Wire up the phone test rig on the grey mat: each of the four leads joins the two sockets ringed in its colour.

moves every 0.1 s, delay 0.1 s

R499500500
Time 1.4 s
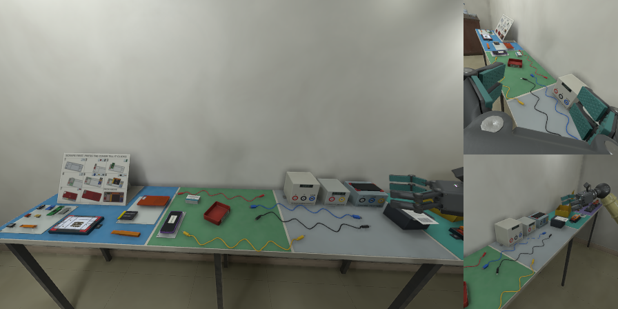C525 R619575346430530565569504573112e664641222

B500500494
B500500480
R501499498 B500500467
B500500464
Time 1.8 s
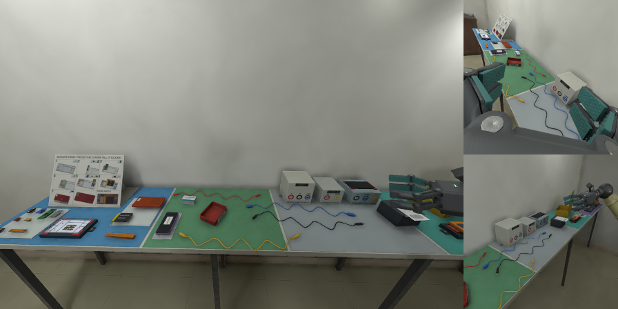C525 R619575346430530565569504573112e664641224

B500500475
hold
R497500502 B500500498
R497499501 B500500498
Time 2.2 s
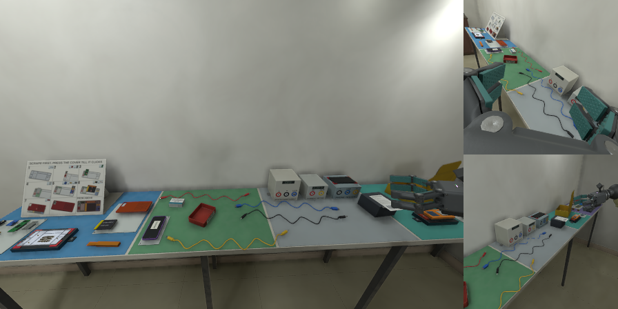C525 R619575346430530565569504573112e664641222

B500500496
B500500494
B500500492
B500500491
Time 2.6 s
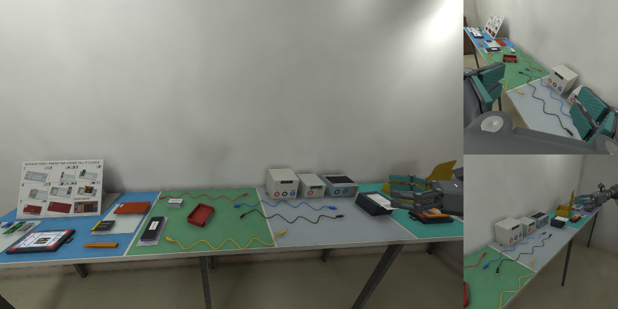C525 R619575346430530565569504573112e664641223

B500500490
B500500489
B500500488
B500500487
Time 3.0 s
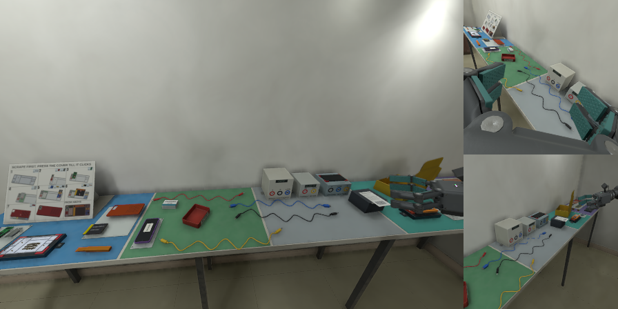C525 R619575346430530565569504573112e664641222

B500500485
B500500484
B500500484
B500500484
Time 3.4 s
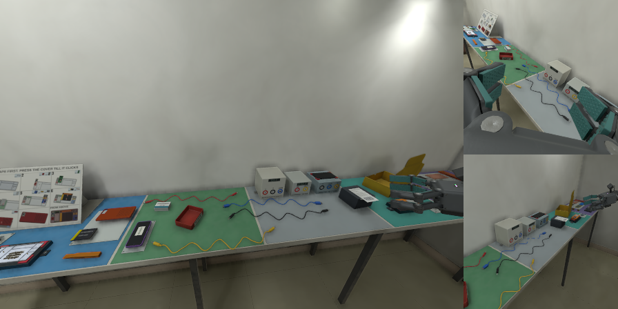C525 R619575346430530565569504573112e664641223

B500500483
B500500482
B500500482
B500500482
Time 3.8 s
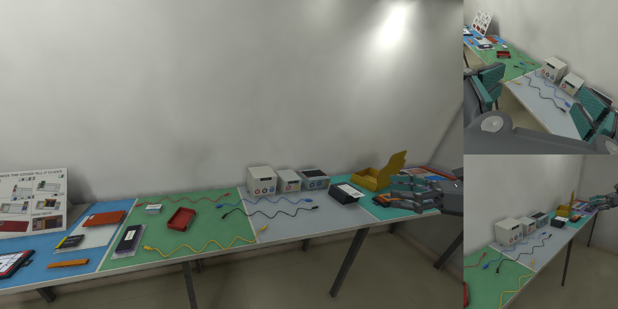C525 R619575346430530565569504573112e664641224

B500500482
B500500483
B500500483
B500500483
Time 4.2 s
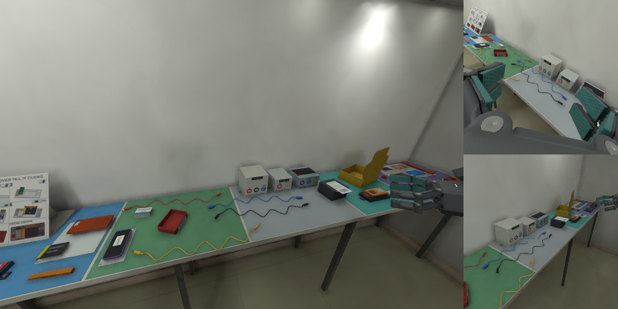C525 R619575346430530565569504573112e664641224

B500500484
B500500485
B500500485
B500500486
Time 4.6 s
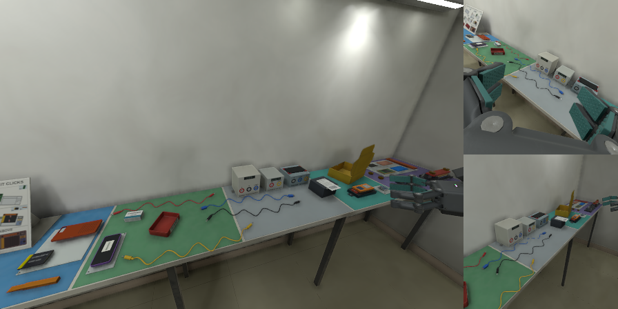C525 R619575346430530565569504573112e664641223

B500500488
B500500489
B500500490
B500500491
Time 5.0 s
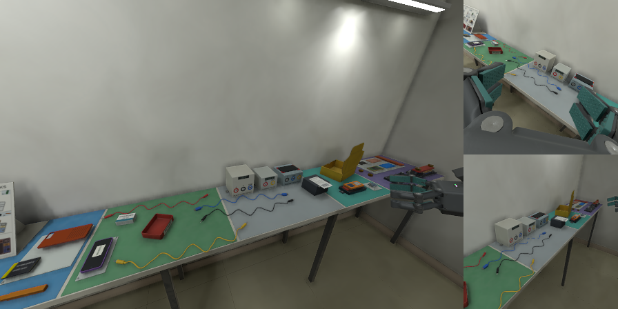C525 R619575346430530565569504573112e664641223

B500500493
B500500494
B500500496
B500500497
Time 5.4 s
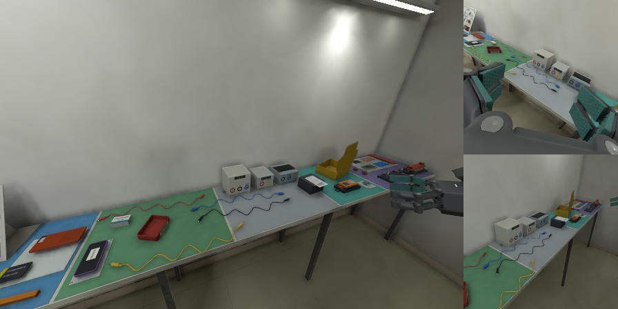C525 R619575346430530565569504573112e664641223

hold
hold
hold
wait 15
R498500504
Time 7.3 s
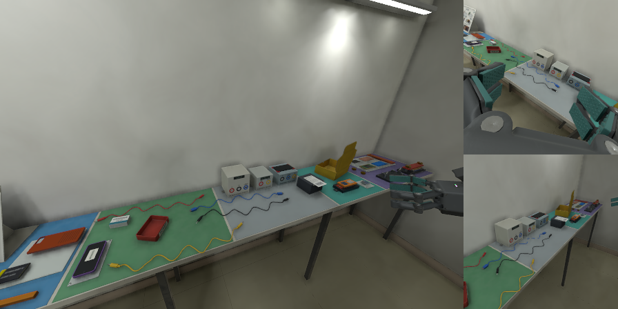C525 R619575346430530565569504573112e664641222

R496501509499500499493
R493502518499501499500
R490502527498501498486
R486504537498501497500
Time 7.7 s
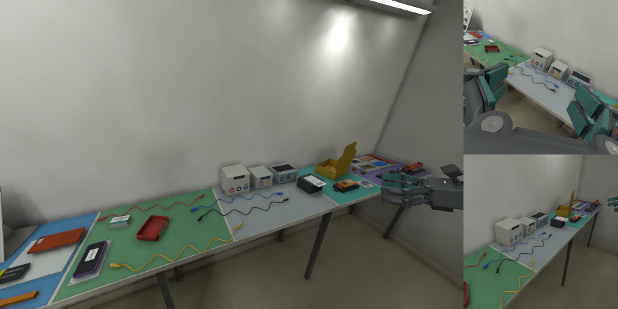C525 R617576352431531565569504572102e666639225

R483505546497502497490
R481506552497503497500
R480507555497504496491
R481511555496507496500
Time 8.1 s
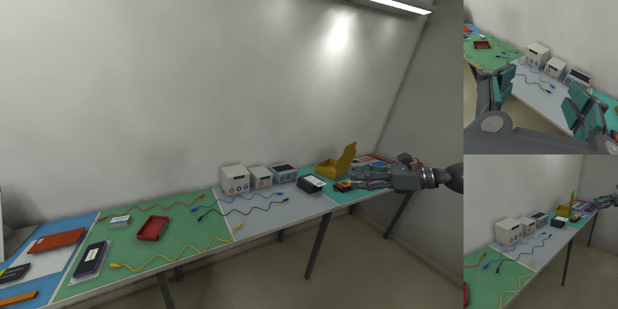C525 R610579373434538565571505570084e672625236

R483515555496510497491
R486520553496515498500
R488525552496520498493
R490528548496523498500
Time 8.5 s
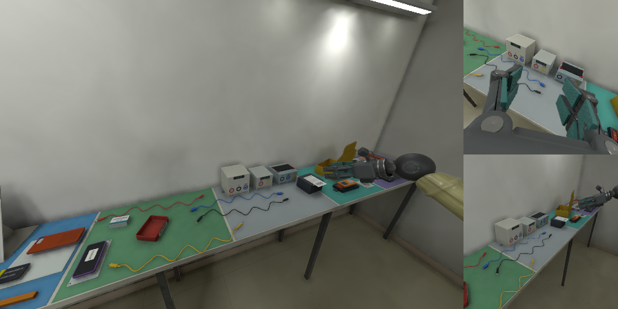C525 R604586396447545572582507557067e675608250

R492530544496525498495
R495530539496526499500
R497529535496527500496
R498529532496527500500
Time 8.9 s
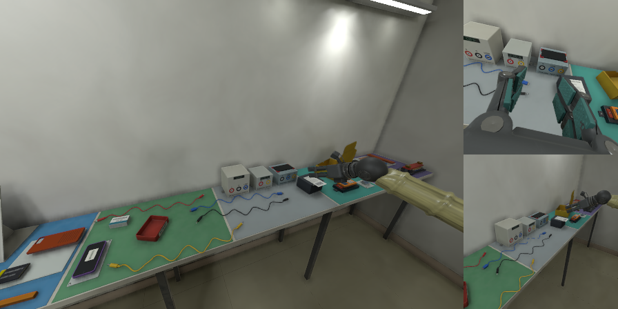C525 R602600415475551582597508524055e676594264

R499528529496527499497
R500527526497527499500
R500527524497527500496
R500527524497527500500
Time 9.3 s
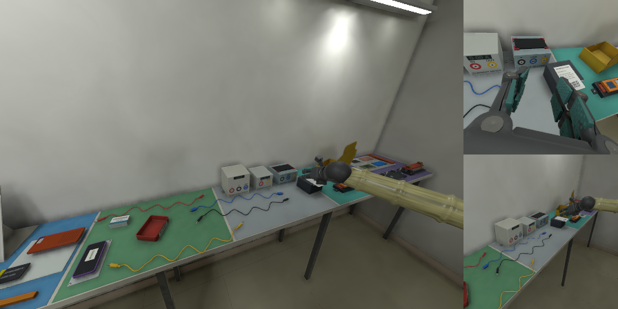C525 R602613427508557582599508485047e671579282

R500527524497527500497e470473557
R500528524496526500500
R500529524496526500496
R499528524496527499500
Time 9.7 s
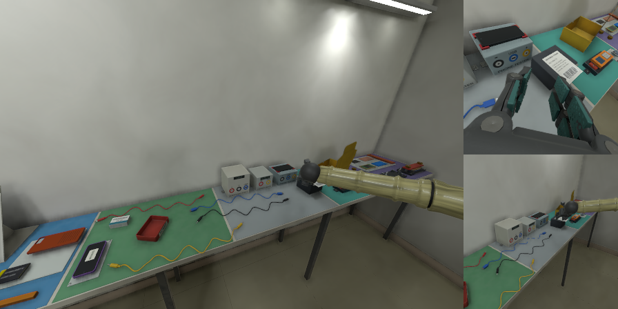C525 R603625438537561570586507449040e660568305

R498528524496527499497
R499528523497525500500
R500527522497523500500
R499523519497519500497
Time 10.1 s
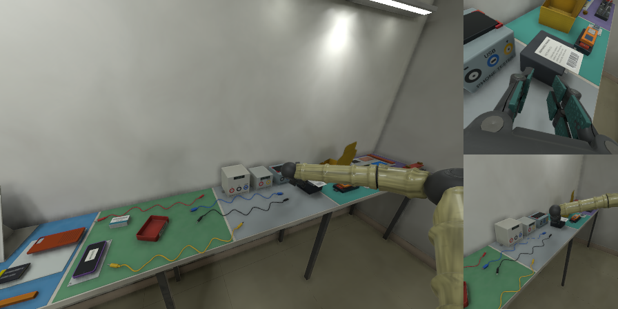C525 R603638448560564548561503421035e642563328

R498518515498515500500
R499512509499510500500
R499507505499506500500
R499502502500503500500
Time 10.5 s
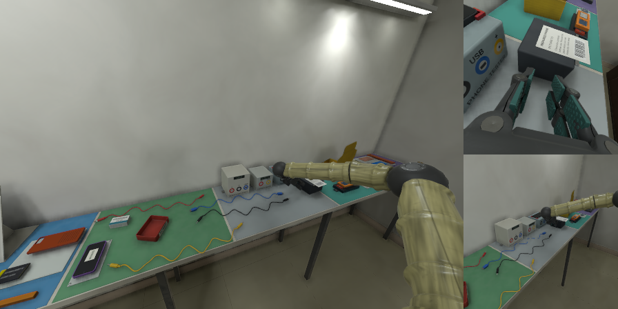C525 R603645454568566533544500410032e628565341

hold
hold
hold
hold
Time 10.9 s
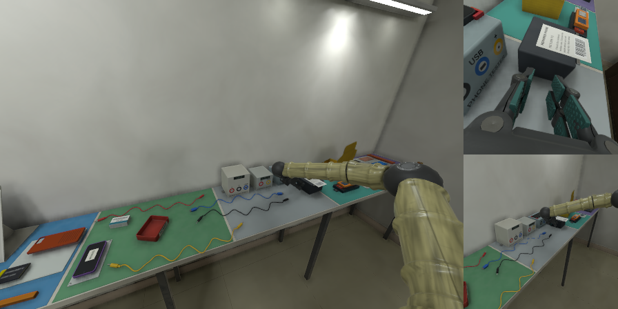C525 R603646454568566532542500409032e627566343

R501501500
R502503501
R505506502
R507508504
R509509504
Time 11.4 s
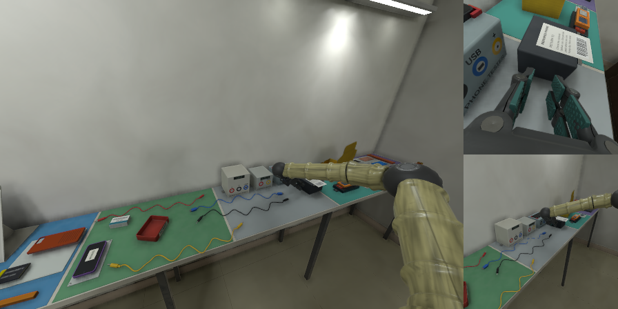C525 R604647455568566532542500409032e627566343

R509509504
R510507505
R511504506500501500500
R512502506
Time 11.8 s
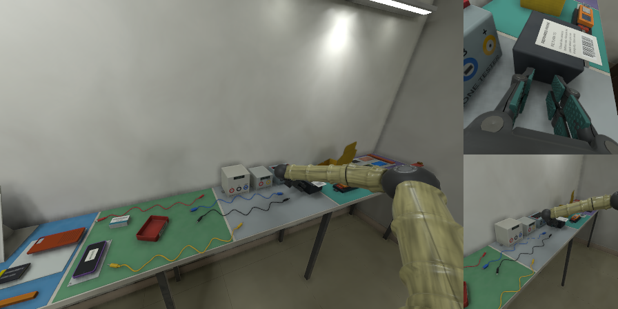C525 R608651457568566532542500409032e627568343

R515501506500502500500
R519502507500502500500
R521503508500502500500
R520502506500503500500
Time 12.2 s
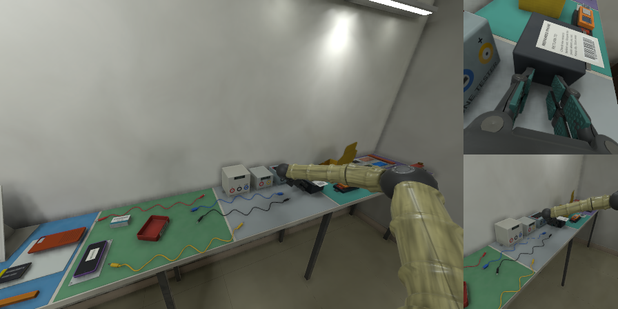C525 R613651460569566531541500409033e627569344

R519502506
R516501504500502500500
R512502504
hold
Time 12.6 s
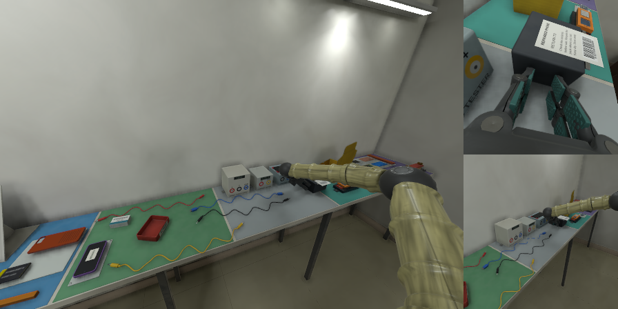C525 R618651462570566529538500408033e627570344

hold
hold
hold
R500500499
R495496497
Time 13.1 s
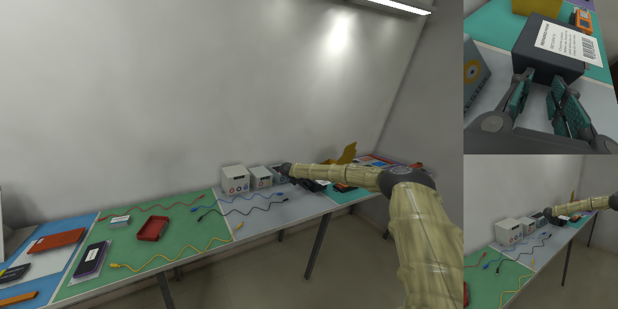C525 R619651462570565529538500408033e626570344

R485489495
R474481493500500499500
R464476490501500497500e493490503
R457475488501501497500e490491505
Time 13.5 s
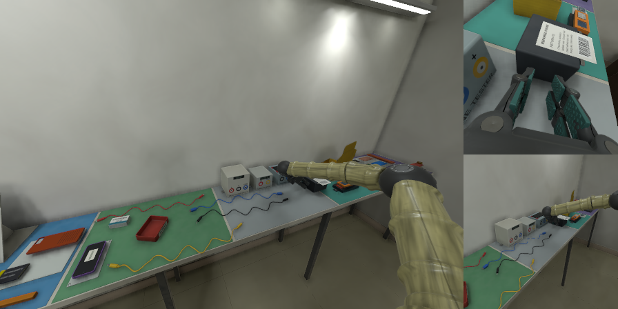C525 R613647460570565529538500407032e625567344

R452482486502501496500e483490510
R448492485503501493500e476492514
R448505485503500491500
R453515487503500490500
